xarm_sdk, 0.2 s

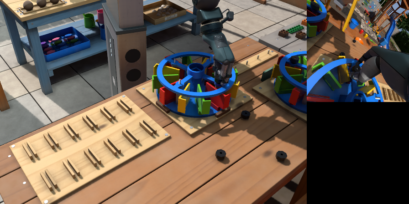R 82 -484 105, 0 0 -100, 1 -100 0, 16, tips 17 25 124, 15 69 125, 7 43 73. Base. Camera -365 -1194 680, 24 73 -64, 95 -31 0
arm.set_servo_cartesian([81.8, -484.4, 104.6, 180.0, 0.0, 0.7])
arm.set_gripper_position(145)
arm.move_thumb(17.0, 24.9, 123.9)
arm.move_index(14.7, 69.1, 125.4)
arm.move_middle(6.7, 43.4, 72.9)
base.move(0.0, 0.0, 0.0)

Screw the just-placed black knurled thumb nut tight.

arm.set_servo_cartesian([81.4, -484.6, 104.5, 180.0, -0.1, 0.7])
arm.set_gripper_position(158)
arm.move_thumb(15.2, 24.3, 124.0)
arm.move_index(15.0, 70.5, 125.6)
arm.move_middle(6.6, 43.4, 73.4)
base.move(-0.1, 0.0, 0.0)
